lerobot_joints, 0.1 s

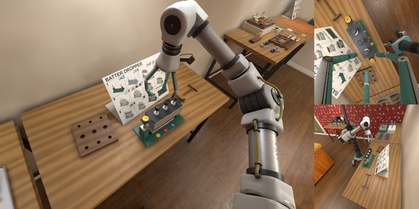R joints 111 69 -83 82 -87 115 82, 491 -447 1186, 1 0 -100, -38 93 0, 69, tips 0 -41 199, 35 21 199, -35 20 199. Torso joints 377. Base. Camera 266 -92 1627, 34 -53 -78, -73 -67 13
{"j1.pos": 111.1, "j2.pos": 69.1, "j3.pos": -83.4, "j4.pos": 81.9, "j5.pos": -86.8, "j6.pos": 115.2, "j7.pos": 81.6, "grip.pos": 39, "thumb_x.pos": 0.0, "thumb_y.pos": -40.9, "thumb_z.pos": 199.2, "index_x.pos": 35.4, "index_y.pos": 20.7, "index_z.pos": 199.2, "middle_x.pos": -35.0, "middle_y.pos": 20.4, "middle_z.pos": 198.9, "t1.pos": 377.0, "forward.pos": 0.0, "left.pos": 0.0, "turn_left.pos": 0.0}

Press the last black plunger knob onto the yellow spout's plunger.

{"done": true}
